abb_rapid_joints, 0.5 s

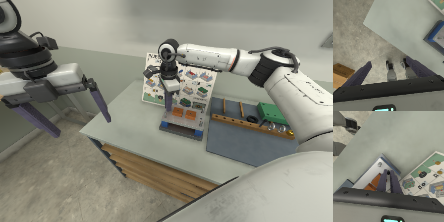R joints 93 38 -89 87 -88 93 -35, 517 -200 110, 0 0 -100, 100 -9 0, 12. L joints 108 31 -86 98 107 -100 69, 436 115 223, 0 0 -100, 0 -100 0, 128. Torso joints 374. Base. Camera 145 -32 486, 65 -28 -70, -39 -92 0
T_ROB_R: MoveAbsJ [92.7,38.0,-88.6,87.5,-88.1,92.9,-35.1], vmax, fine, tool0;
T_ROB_R: g_MoveTo 12.0;
T_ROB_L: MoveAbsJ [107.6,30.9,-86.3,98.0,106.9,-100.2,69.2], vmax, fine, tool0;
T_ROB_L: g_MoveTo 128.0;
Set_torso [374.1];
Set_base [0.0,0.0,0.0];

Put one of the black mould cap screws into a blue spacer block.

T_ROB_R: MoveAbsJ [91.0,38.1,-88.1,87.6,-89.4,92.3,-35.1], vmax, fine, tool0;
T_ROB_R: g_MoveTo 0.0;
T_ROB_L: MoveAbsJ [107.4,30.9,-86.4,98.0,106.8,-100.1,69.2], vmax, fine, tool0;
Set_torso [375.8];
